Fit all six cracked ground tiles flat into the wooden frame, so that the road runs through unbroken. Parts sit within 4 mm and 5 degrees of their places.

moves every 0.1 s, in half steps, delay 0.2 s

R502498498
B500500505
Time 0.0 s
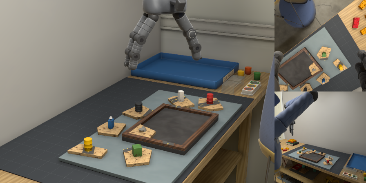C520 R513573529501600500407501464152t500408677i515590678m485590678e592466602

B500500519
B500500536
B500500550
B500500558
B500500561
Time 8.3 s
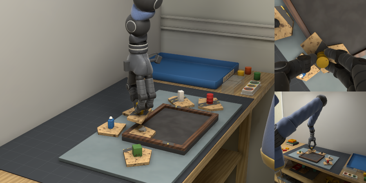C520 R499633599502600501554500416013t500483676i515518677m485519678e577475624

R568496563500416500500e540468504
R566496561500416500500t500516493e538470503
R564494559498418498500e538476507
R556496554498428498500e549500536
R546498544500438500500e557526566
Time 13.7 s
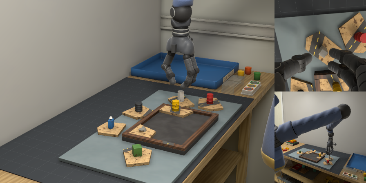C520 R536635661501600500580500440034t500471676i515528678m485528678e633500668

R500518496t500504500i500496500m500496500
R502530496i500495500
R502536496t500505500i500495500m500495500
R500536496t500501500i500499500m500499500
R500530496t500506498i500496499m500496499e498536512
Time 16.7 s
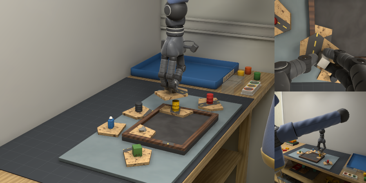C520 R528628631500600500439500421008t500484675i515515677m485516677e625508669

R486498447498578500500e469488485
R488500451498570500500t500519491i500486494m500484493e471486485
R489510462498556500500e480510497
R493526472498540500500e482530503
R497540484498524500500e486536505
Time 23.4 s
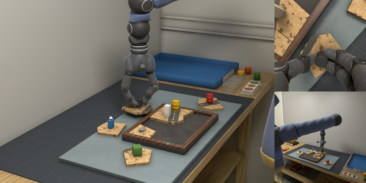C520 R498642636501600500400501491014t500481675i515517677m485518677e596520660

R515446477500456498500
R521466473500442498500
R525484467500430498500e510470494
R530492461498422498500e508470492
R532496457498418498500e506472492
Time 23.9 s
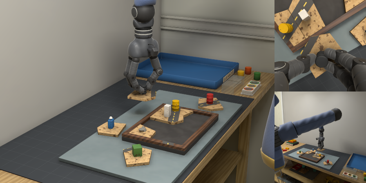C520 R503629630501600501412501452014t500482675i515517677m485518677e600507659

R532496457500414500500e508474494
R534498459500414500500e508474492
R534498459498414498500e506474492
R532496457498414498500e502476490
R532496459498414498500e504474490
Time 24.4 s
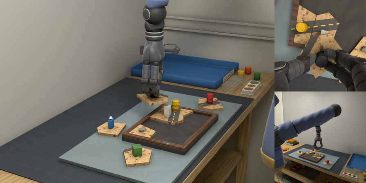C520 R512629620501600501475501403014t500482675i515517677m485518677e603498656

R534498459498414500500e504476488
R534496459498414500500e506474490
R534496459498414498500e502476488
R532496459498414500500e501478486
R532496457498414500500e502478488
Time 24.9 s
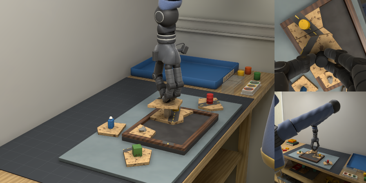C520 R521628609502600501555499417014t500482675i515517677m485518677e604490653

R534496457498414500500e500478488
R532496461498416500500e500480488
R529498463498422500500e499482486
R525498467498432498500
R521498471498444498500
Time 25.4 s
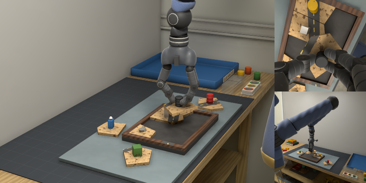C520 R530628598502600501599498484014t500482675i515517677m485518677e604482648

R515512479500460500500
R511526486500472500500
R506540492498484500500
R502546494498494500500e480534509
R502536496
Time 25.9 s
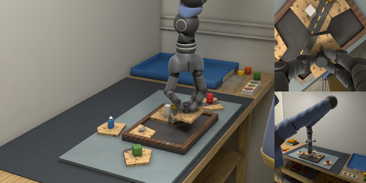C520 R534633593502600501596497527014t500482675i515517677m485518677e602481646

R500520496
hold
hold
R500498498
hold
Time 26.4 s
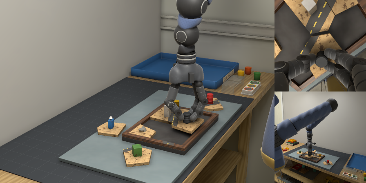C520 R535640593503600500596498528014t500482675i515517677m485518677e598486647

hold
hold
R500496496502500504500
R500496496502500506500
R498498496502500506500
R498500496502500506500
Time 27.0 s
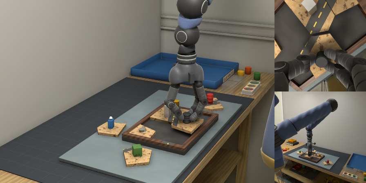C520 R534640593501600500596499528014t500482675i515517677m485518677e598486648

R500504496
R500506498
R500508498
R502508498
R502508498
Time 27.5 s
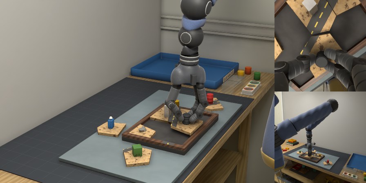C520 R534641593497600501596502528014t500482675i515517677m485518677e599487649

R502506496t500515494i500489496m500487495
R502504496t500505498i500496499m500496499
Rt500499500i500501500m500501500
Rt500498500i500502500m500502500
Ri500502500m500503500
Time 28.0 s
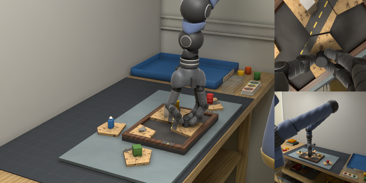C520 R535644593497600501596502528014t500481676i515517677m485518677e598489649

Rm500502500
hold
Rt500497499i500505500m500503500
R500490496t500491500i500511500m500508500
R500478496t500490500
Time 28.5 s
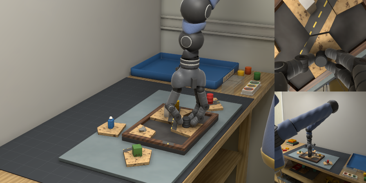C520 R535644593497600501596502528020t500478676i515519677m485521677e598489650

R498466496t500494501i500506501
R496462494500496500500t500496501i500505501m500505501e514474493
R487472485500486500500e497480486
R473486471500472498500t500498500i500502500e475490479
R454496454502454498500e447496464
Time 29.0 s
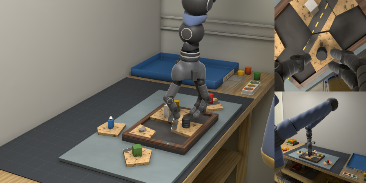C520 R534637592497600501595502530040t500468676i515531678m485530678e601485648

R440498440502440500500m500501500e432496451
R435500431502432498500e426496447
R435500429502428498500e426496439
R435500429500428500500e429494431
R433500431500428500500e433494431
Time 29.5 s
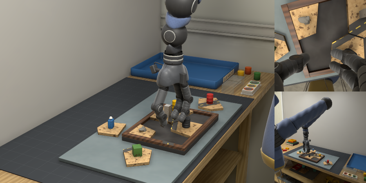C520 R519637577499600501567500574043t500467676i515532678m485532678e585482636

R433500431502428498500
R433500431502428498500
R440500438500436500500
R452500448500448500500
R469498467500466500500
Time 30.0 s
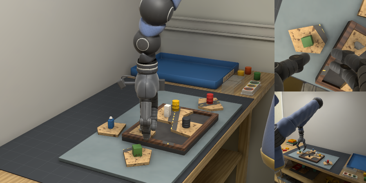C520 R501637558501600502504498600043t500467676i515532678m485532678e565480614

R485498483500482500500
R494498494
hold
R502498500500500502500
hold
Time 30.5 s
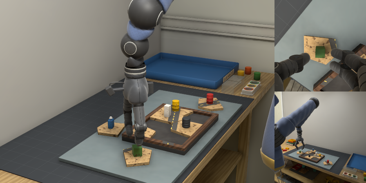C520 R495637552501600502481498598043t500467676i515532678m485532678e558480604

hold
hold
hold
R502498498
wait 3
R502506498
R502516498498498500500t500504500i500496500m500495500e493526518
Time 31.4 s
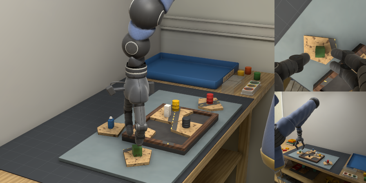C520 R495637552501600502481498598043t500467676i515532678m485532678e559480605

R502526498i500495500m500494500e489538522
R502534498t500504500i500495500e487552530
R502534496i500498500e487560534
R502528498t500509498i500494498m500493498e489546524
R502518498t500504500i500495500m500494500e492526510
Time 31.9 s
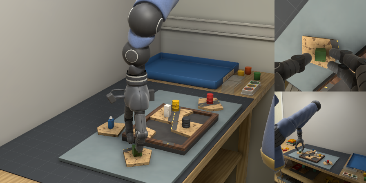C520 R495644552501600501480499598034t500471676i515527678m485527678e557487609

R500510498t500504500
Rt500502501i500497501m500497501
Rt500503501i500496500m500501500
Rt500504499i500497499m500496499
Rt500512495i500490496m500488496
Rt500520491i500484494m500482493
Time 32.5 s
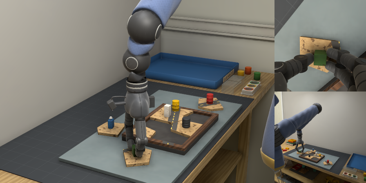C520 R495648552501600501480499598023t500476677i515522678m485521678e555493612

Rt500519492m500484494
Rm500484494
R502490500500502500500
R504478504500508500500
R506462512500522500500
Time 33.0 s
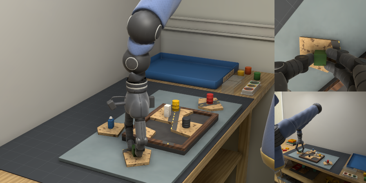C520 R495648552501600501480499598019t500478676i515520677m485519677e555493612

R509448524500538500500
R514446539500556500500
R518454549500570500500
R520472555500580498500e542508554
R520488557500582498500e538518552
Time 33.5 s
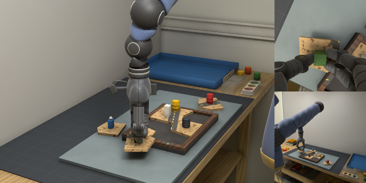C520 R497638558500600501510499600019t500478676i515520677m485519677e563489619

R520498555500584498500e538524554
R520498555502584498500
R520496557502584500500
R520498557502584500500
R520498555502584498500
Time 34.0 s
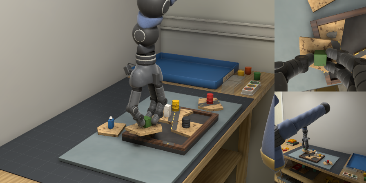C520 R503634574501600500578499563019t500478676i515520677m485519677e575493634

R518496555502584498500e540522544
R518498553502580500500e540520540
R518498549502574500500e539520538
R514498541500562500500e531516527
R509500530500546500500e523516521
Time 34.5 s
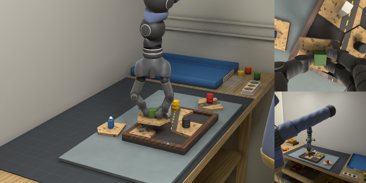C520 R509634591501600500599499487019t500478676i515520677m485519677e587500648

R505512516502528498500
R504522506502512498500
R502524500502504500500
R500518498
R500510496
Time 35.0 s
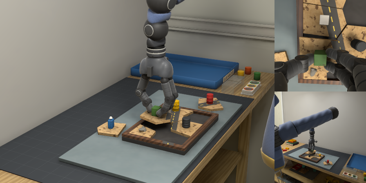C520 R511637598502600500587499451019t500478676i515520677m485519677e591505653

hold
hold
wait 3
R498496496
hold
hold
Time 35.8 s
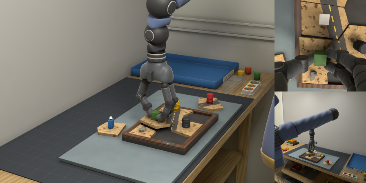C520 R511640598501600501587499451019t500478676i515520677m485519677e591507653

hold
R502498498
R502498498500502500500
R502500498
R502502498500502500500
R502506498
